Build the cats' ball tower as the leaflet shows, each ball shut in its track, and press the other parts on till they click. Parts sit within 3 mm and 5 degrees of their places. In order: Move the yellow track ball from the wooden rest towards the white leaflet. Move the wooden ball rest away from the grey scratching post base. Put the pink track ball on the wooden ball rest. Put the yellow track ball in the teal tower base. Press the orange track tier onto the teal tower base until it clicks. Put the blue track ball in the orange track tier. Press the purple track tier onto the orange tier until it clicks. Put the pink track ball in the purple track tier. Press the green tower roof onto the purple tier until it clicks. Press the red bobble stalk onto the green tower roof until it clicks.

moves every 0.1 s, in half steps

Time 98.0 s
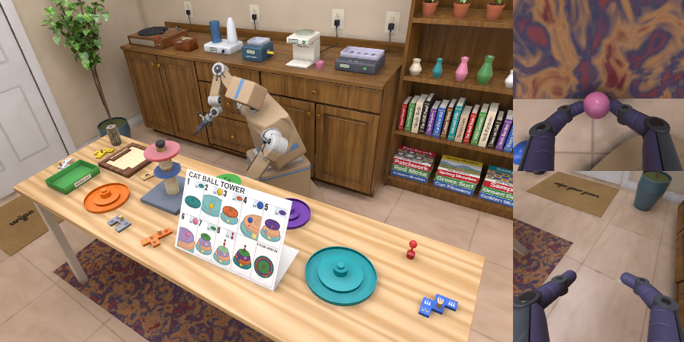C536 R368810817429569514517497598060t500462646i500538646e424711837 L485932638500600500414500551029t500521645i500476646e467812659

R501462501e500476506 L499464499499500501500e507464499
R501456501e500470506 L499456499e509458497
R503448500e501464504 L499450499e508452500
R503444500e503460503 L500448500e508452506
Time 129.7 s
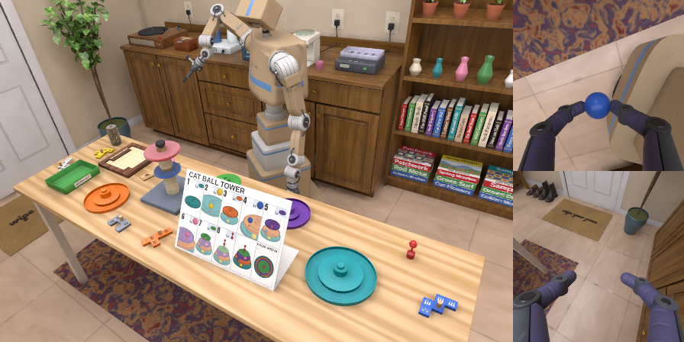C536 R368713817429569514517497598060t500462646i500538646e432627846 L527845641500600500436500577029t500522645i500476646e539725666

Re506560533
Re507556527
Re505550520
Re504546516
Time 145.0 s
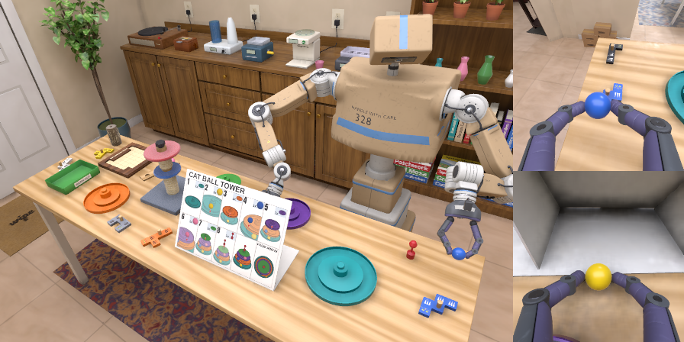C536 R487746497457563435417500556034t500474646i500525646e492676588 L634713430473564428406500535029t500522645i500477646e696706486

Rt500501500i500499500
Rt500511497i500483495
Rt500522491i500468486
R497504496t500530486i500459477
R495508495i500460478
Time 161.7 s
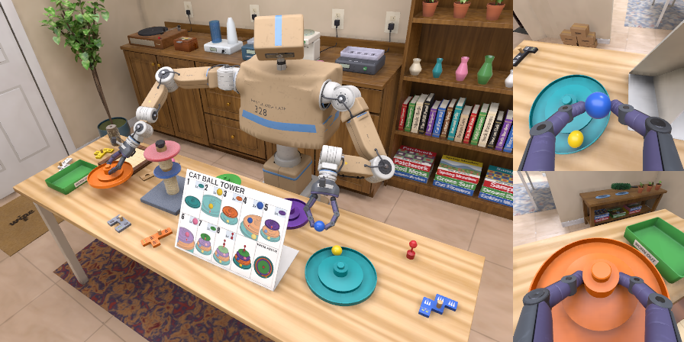C536 R320724584429558459450501587039t500475645i500530646e384654654 L539713464476564427405500532029t500522645i500477646e599706523

R512494605502528500500
R513494607500528500500
R512494605500528500500
R512492605502528500500
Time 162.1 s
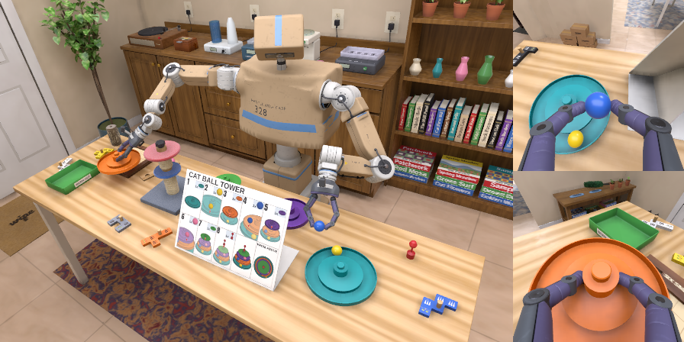C536 R322722607423558474468500595039t500475645i500530646e389655671 L539713464476564427405500531029t500522645i500477646e599706523

R512494605502528500500
R513492607500528500500
R512492605500528500500
R515494607502528500500
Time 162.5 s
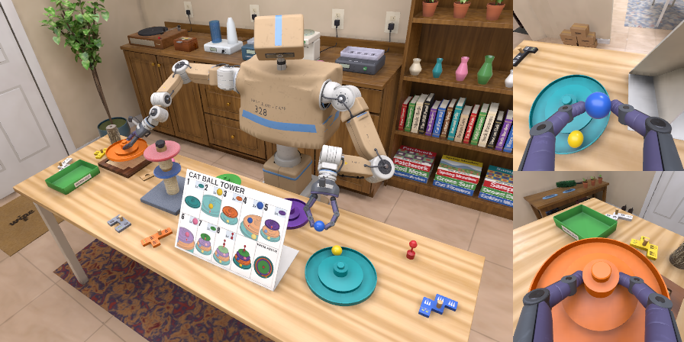C536 R325720630419558489487500599039t500475645i500530646e397657685 L539713464476564427405500531029t500522645i500477646e599706523

R515494607502528500500
R511494591500524500500e556514557
R507494570500518500500
R504498542502512500500
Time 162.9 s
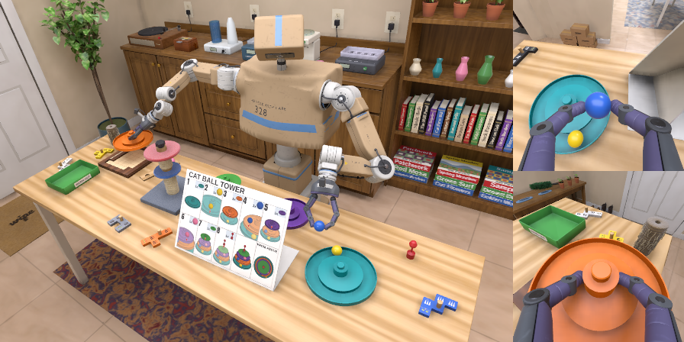C536 R328719648419558501502500600039t500475645i500530646e406659695 L539713464476564427405500531029t500522645i500477646e599706523

hold
hold
hold
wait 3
R502500496
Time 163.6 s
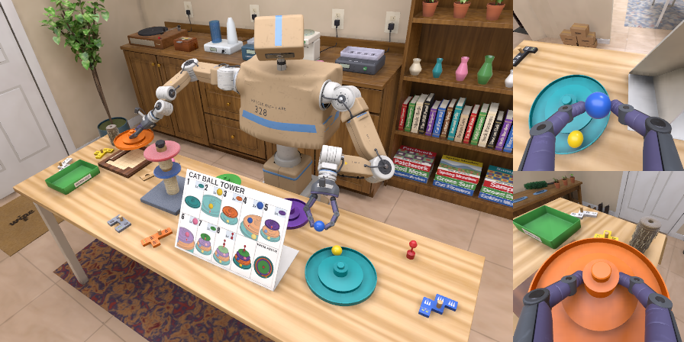C536 R328719649419558503503500600039t500475645i500530646e406659695 L539713464476564427405500532029t500522645i500477646e599706523

hold
R500500498
hold
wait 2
B499504500
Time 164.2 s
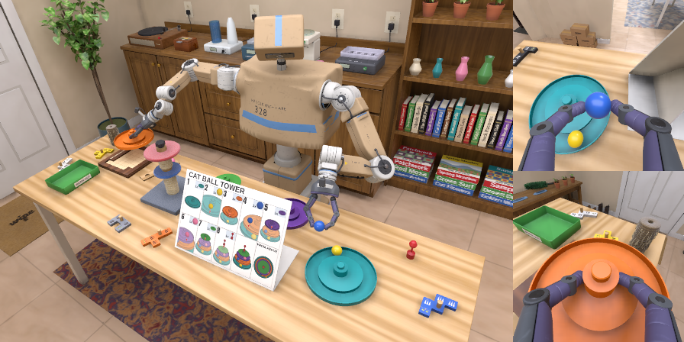C536 R328718649419558503503500600039t500475645i500530646e407659695 L539713464476564427405500531029t500522645i500477646e599706523

B498512500
B496522500
B494531500
B492539501
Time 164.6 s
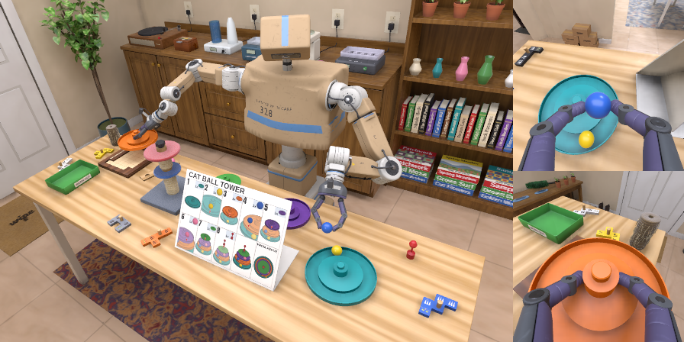C536 R336718646419558503503500600039t500475645i500530646e414659692 L547713461476564427405500531029t500522645i500477646e607706520

B490546501
B489554501
B488558500
B487562500
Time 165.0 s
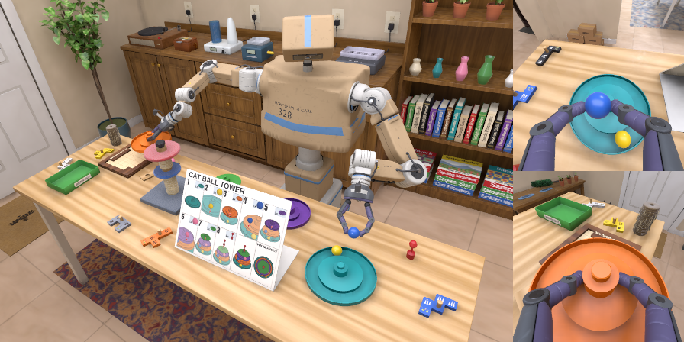C536 R356718638419558503503500600039t500475645i500530646e434659684 L567713454476564427405500531029t500522645i500477646e627706513

B486568501
B486568501
B486568501
B486567501
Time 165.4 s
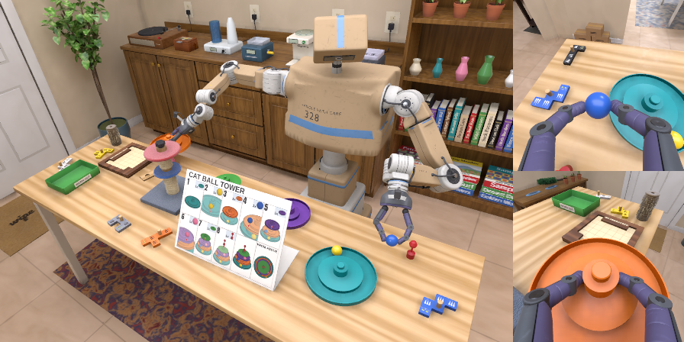C536 R383718628419558503503500600039t500475645i500530646e461659674 L594713444476564427405500531029t500522645i500477646e654706503

B487565501
B488562500
B489557500
B490550501
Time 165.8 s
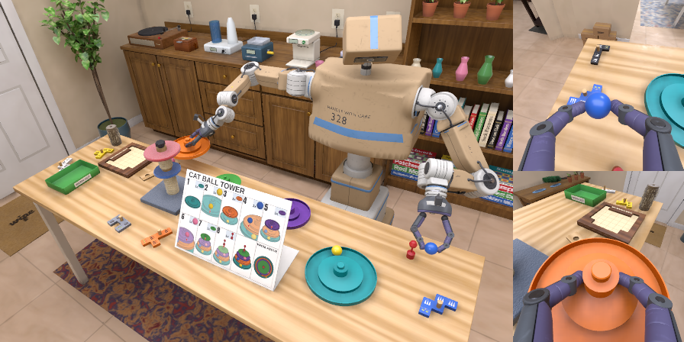C536 R407718618418558503503499600039t500475645i500530646e485659665 L619713435476564427405500531029t500522645i500477646e679706494

L499504494 B491543501
B492535500
B494527500
B496517501
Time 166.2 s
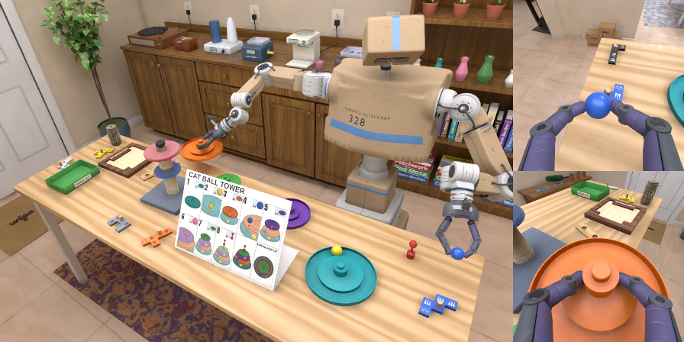C536 R422718613418558503503499600039t500475645i500530646e500659659 L634713429476564427405500531029t500522645i500477646e693706489

B499508500
hold
hold
hold
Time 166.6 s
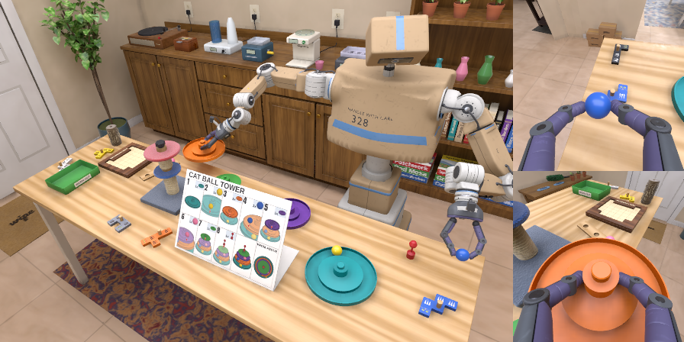C536 R424718612419558502503499600039t500475645i500530646e502659659 L636713428476564427405500531029t500522645i500477646e695706488

hold
hold
hold
R510502479500496500500
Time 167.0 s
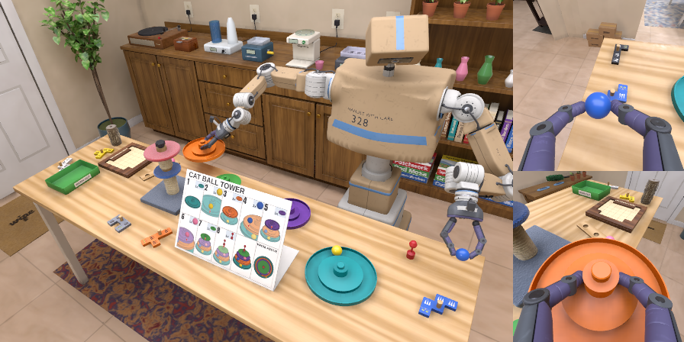C536 R424718612419558502503500600039t500475645i500530646e502659659 L636713429476564427405500531029t500522645i500477646e695706488

R522502458500490500500
R536504430500482500500
R544506412500476500500
R551506403500474500500e491500487
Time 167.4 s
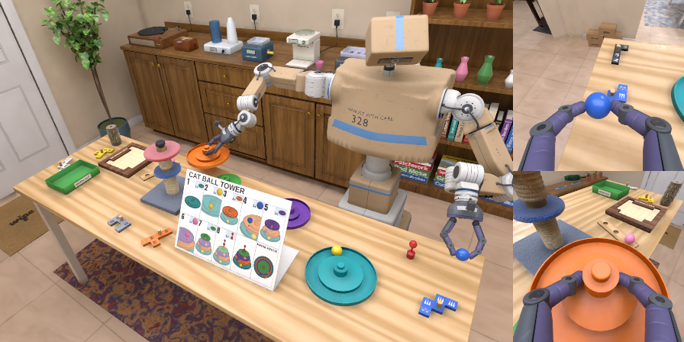C536 R431719597419558491489500599039t500475645i500530646e499658656 L636713429476564427405500531029t500522645i500477646e695706488

R555506397500472500500e484502481
R553506399500474500500e478500474
R553508399500474498500
R551506399500474498500
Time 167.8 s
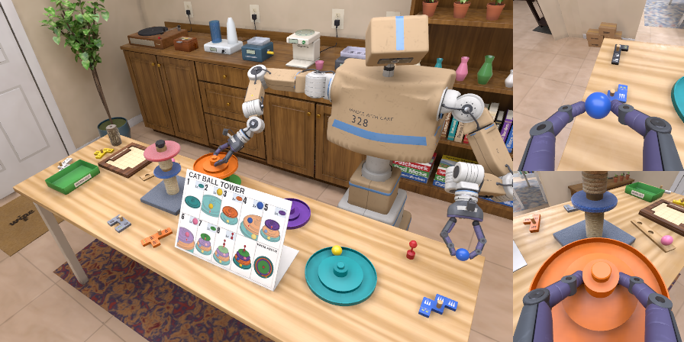C536 R443720576422558476471500596039t500475645i500530646e492657647 L636713429476564427405500531029t500522645i500477646e695706487

R553506397500472498500
R551506401500474500500
R555504399500476500500
R557506402502476500500
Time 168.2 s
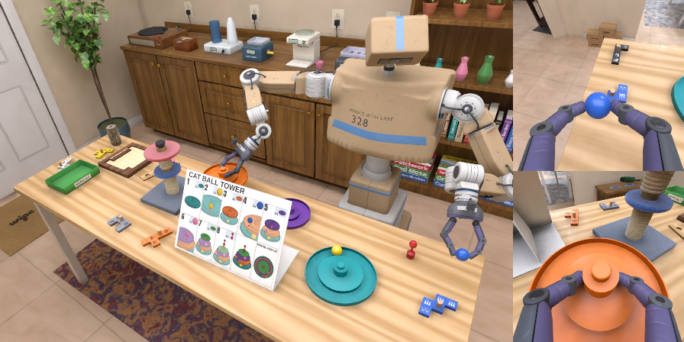C536 R454721555427557463454499589039t500475645i500530646e484656632 L636713429476564427405500531029t500522645i500477646e696706488

R559504402500476500500e474486410
R564506406500474498500
R566504412500474498500
R573506419502470500500
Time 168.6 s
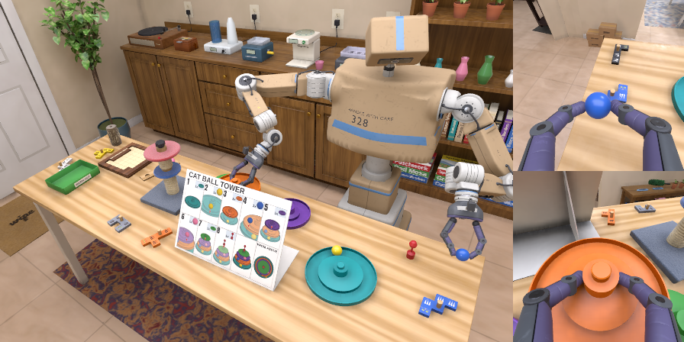C536 R468722536436558450438500579039t500475645i500530646e479654612 L636713429476564427405500531029t500522645i500477646e696706488

R577504425500468500500
R584504432500468500500
R591504437500470498500e506496429
R591504441500472498500e514492408
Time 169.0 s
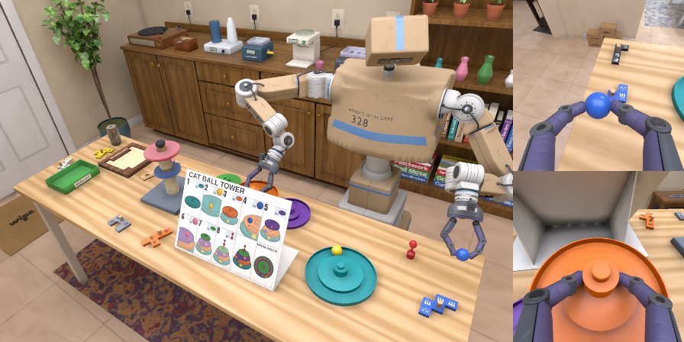C536 R486722522448558437422500563039t500475645i500530646e479654598 L636713429476564427405500531029t500522645i500477646e696706488

R591504441500474500500e526496383
R591506441500474500500e548488361 L500504496
R591504440500476500500e572470345 Le514492503
R585506442500480500500e594454347
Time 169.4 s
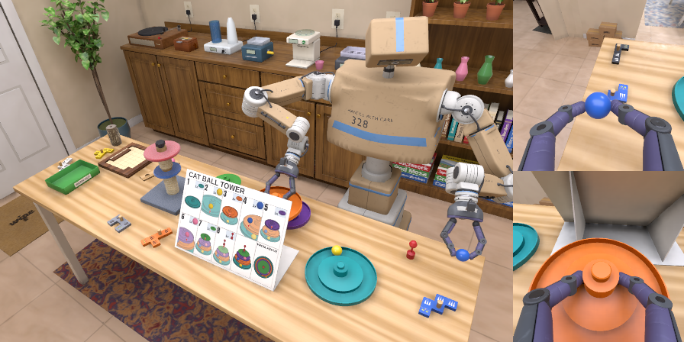C536 R508722510461558428412500548039t500475645i500530646e488652570 L636713428476564427405500531029t500522645i500477646e696706487

R587502440500480500500e612446363
R585506442502480502500e611456395 Le512494503
R587504442502478502500e586468428
R591502445500474500500
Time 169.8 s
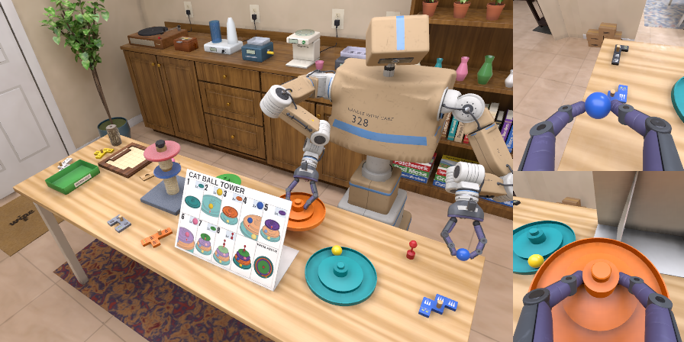C536 R528722499471557423406499534039t500475645i500530646e508643548 L636713429476564427405500531029t500522645i500477646e696705487

R594508449502470498500
R587508442502468498500
R580510432502468498500
R569508419500470498500
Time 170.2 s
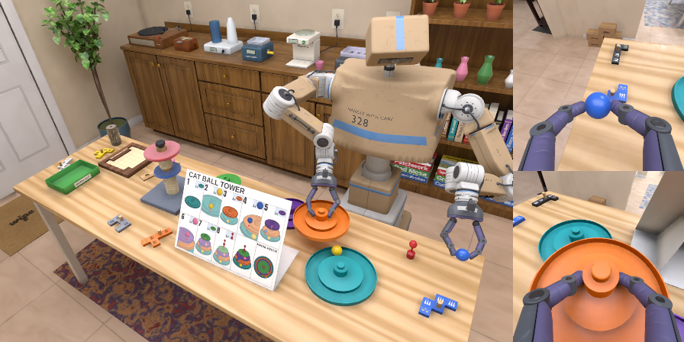C536 R547723487488558420401498514039t500475645i500530646e511644546 L636713429476564427405500531029t500522645i500477646e696706488

R558508410500472498500e508502497
R539508420498476498500e500512498
R521506442498482498500e496512498
R507502469
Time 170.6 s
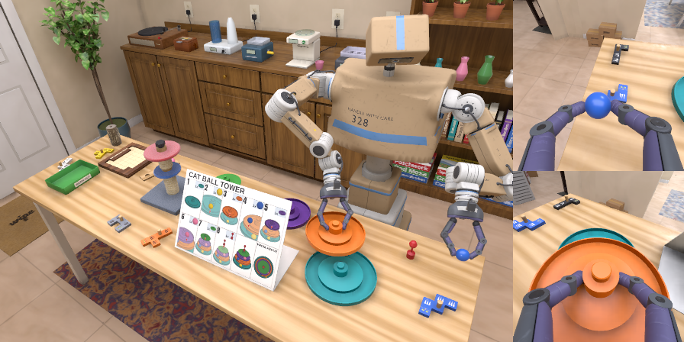C536 R555724473499558419400499500039t500475645i500530646e513646544 L636713429476564427405500531029t500522645i500477646e696706488

hold
hold
hold
hold
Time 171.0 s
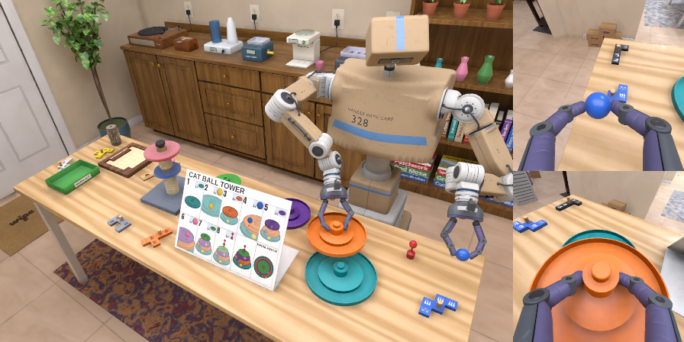C536 R555724472500558418400499500039t500475645i500530646e513646545 L636713429476564427405500531029t500522645i500477646e696706488

R498504498
R498506498
R498508498
hold
hold
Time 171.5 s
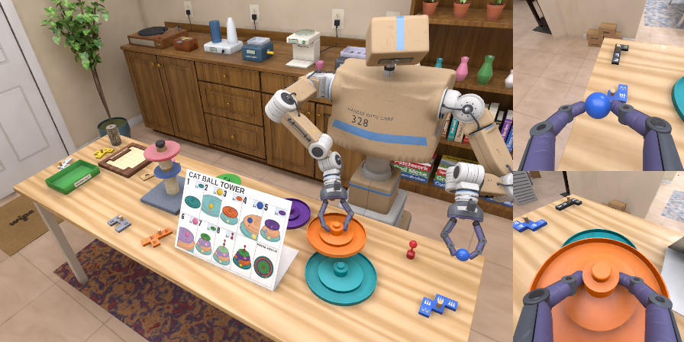C536 R555725472500558418400499500039t500475645i500530646e513646544 L636713429476564427405500531029t500522645i500477646e696706488

hold
R498504478
R498506454
R497508422
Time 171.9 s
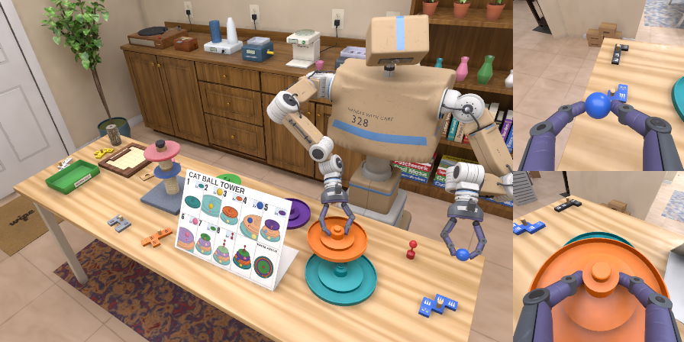C536 R555725466500558418400499500039t500475645i500530646e514647543 L636713429476564427405500531029t500522645i500477646e696706488

R495508402
R497508396
R498506410500500498500
R499510440
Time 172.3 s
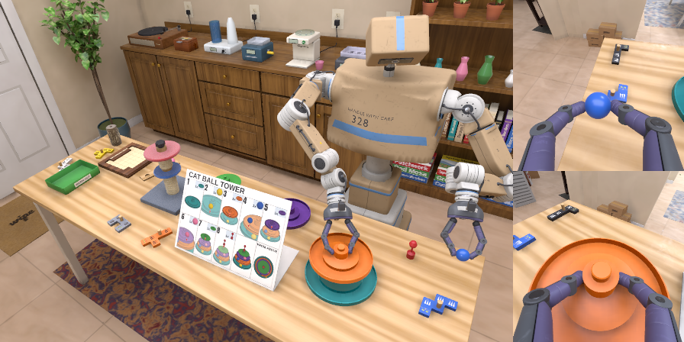C536 R555726447500558419400500500039t500475645i500530646e523652539 L636713428476564427405500531029t500522645i500477646e696706488

R497514466
R497520486
R497522492
R498524498
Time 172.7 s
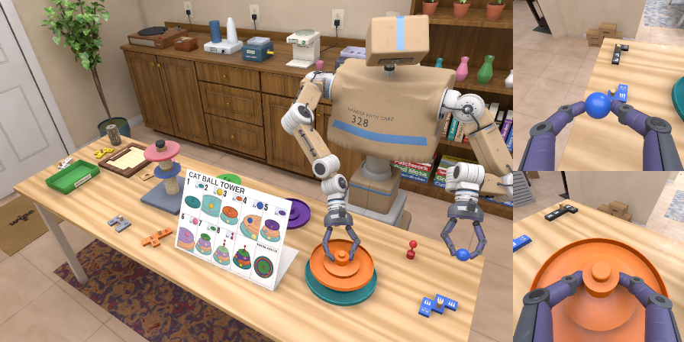C536 R555730444500558419400500500039t500475645i500530646e526656537 L636713428476564427405500531029t500522645i500477646e696706488

R498524498e496514502
R498526500e494520503
R498528502e489520507
R496536504
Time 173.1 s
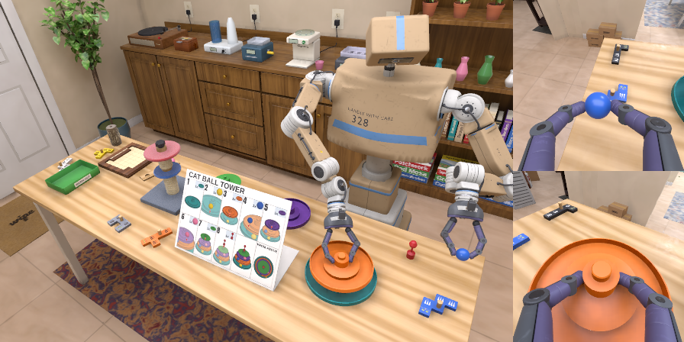C536 R555732444500556417400500500039t500475645i500530646e526660538 L636713429476564427405500531029t500522645i500477646e696706488

R497542506
R499542506
R499538506
R498526504
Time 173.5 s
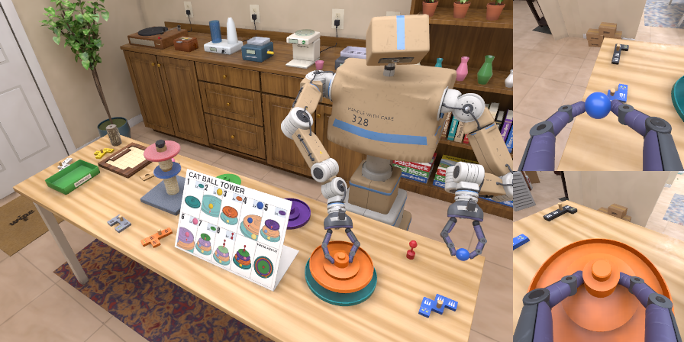C536 R554732444500555417400500500038t500475645i500530646e526662538 L636713429476564427405500531029t500522645i500477646e695706488

R498510500
R498502498
R498496498
R498496498
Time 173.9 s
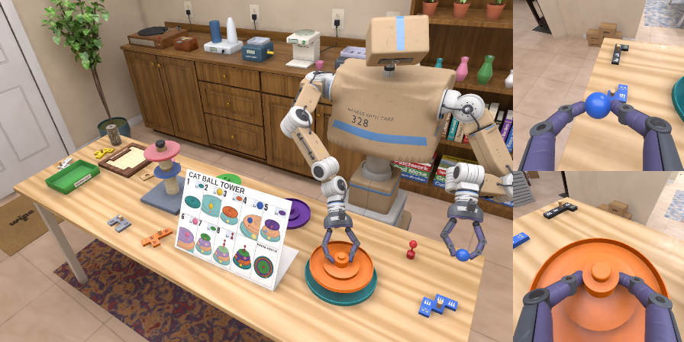C536 R554731444500558419400500500039t500475645i500530646e525660538 L636713428476564427405500531029t500522645i500477646e696706488

hold
hold
R498502498
R498506498t500522492i500465487
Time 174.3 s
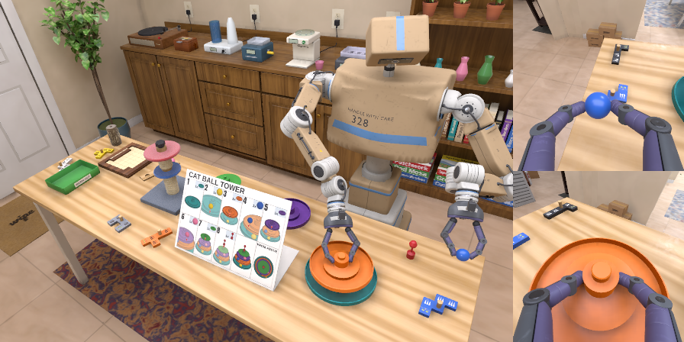C536 R554731444500558418400500500039t500475645i500530646e525660538 L636713428476564427405500531029t500522645i500477646e696706488

Rt500508498i500487497
Rt500499500i500501500
Rt500497500i500503500
Rt500495500i500504500
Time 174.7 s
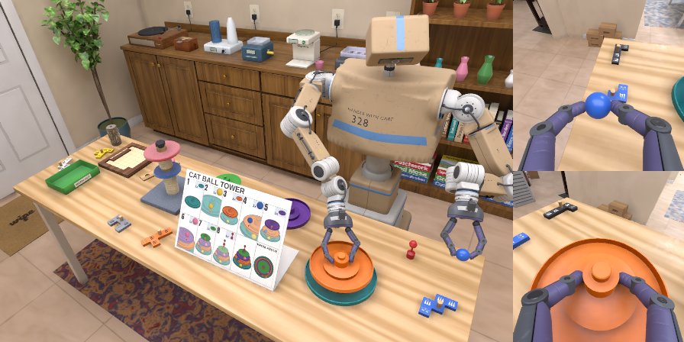C536 R554731444500558418400500500044t500472646i500533647e525660538 L636713429476564427405500531029t500522645i500477646e696706488

Rt500488500i500509500
hold
Rt500493500i500503500
R498502500t500495500i500502500 L495504494
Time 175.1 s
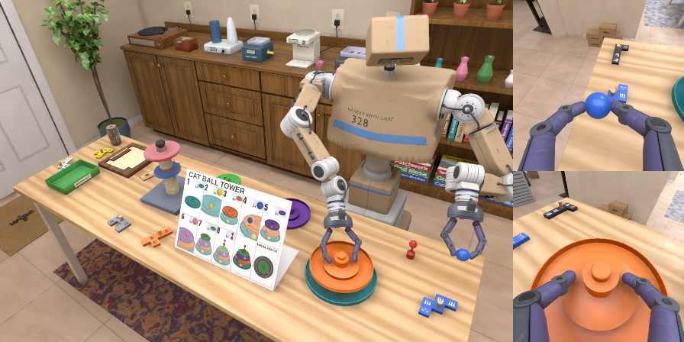C536 R554731444500558418400500500062t500461646i500540647e525660538 L636713428476564427405500531029t500522645i500477646e696706488

R499486506 L481506486500504500500e481516510
R495466516 L463508471498506500500e440542524
R487452533500502500500 L440512453498510500500e379562543
R480446544500504500500 L426516442498512500500e336556555
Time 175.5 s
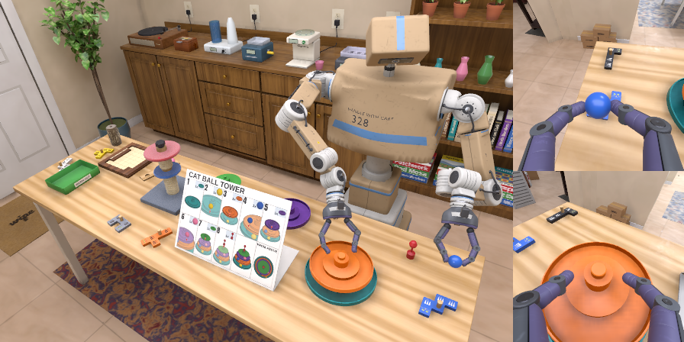C536 R553723450499557418400500501066t500458646i500541647e521654540 L627714422472564429407499537029t500522645i500477646e681714492

R483464532 L446516461498508500500e382534549
R493488511 L478510484e465516531
R500502500 Le510512521
L500504496498500500500e514512521
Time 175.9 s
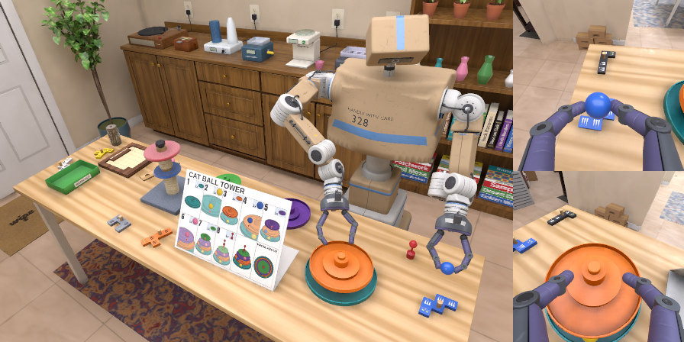C536 R552719453499557418400500501066t500458646i500541647e517649542 L622715419470563429408500539029t500522645i500477646e664718500

R490504505502502500500t500505500i500495500 L491506491498502500500e496514524
R465504533502512500500 L461512467498506500500e438504526
R438504564502522498500t500505500i500495500 L433514448498512500500e394486522
R421506578500526498500t500504500i500494499 L427516450498512500500
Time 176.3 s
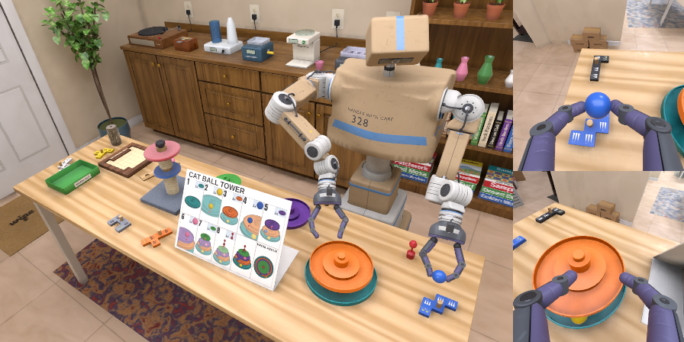C536 R543720462491558419401501511056t500463646i500536647e512648545 L613717412466563430410500544029t500522645i500477646e651718504

R421510578502524500500t500510498i500485497 L449512467496508500500
R421512580502526500500t500504499i500494499 L474506480
R419512580502526500500t500498501i500504501 L491504493
R419514580502526500500
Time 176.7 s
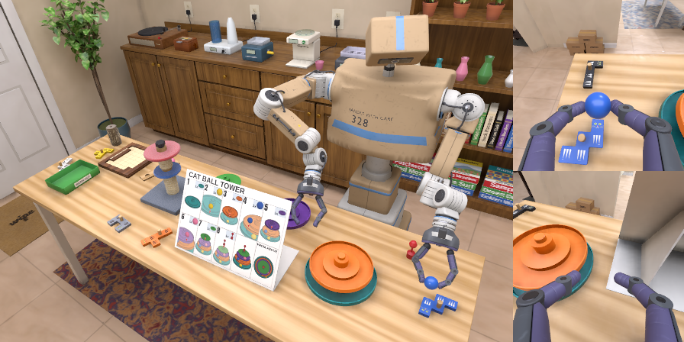C536 R527721479478559422404501528048t500467646i500531646e501647553 L608718409464562430411501546029t500522645i500477646e643715504

R419514578502526500500
R417514578502526500500e463500539
R417514578502526500500e467500539
R417516578502526500500e471500539
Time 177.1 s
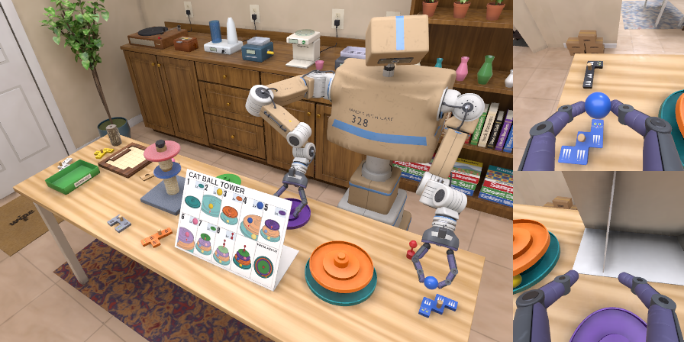C536 R511722496465559428411501545053t500465646i500535647e493647562 L608718409464562430411500546029t500522645i500477646e643715504

R413516578502528500500
R414514574502526500500
R415516576502526500500
R415516578502526500500
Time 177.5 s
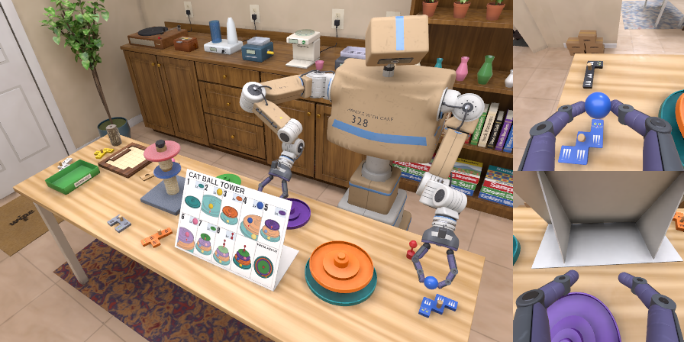C536 R495724513453560435420502560053t500465646i500535647e487648573 L608718409464562430411501546029t500522645i500477646e643715504

R415514578502526500500e467512579
R413514578502526500500e463518602
R415514578502526500500e470520613
R417514578502524500500e480520632
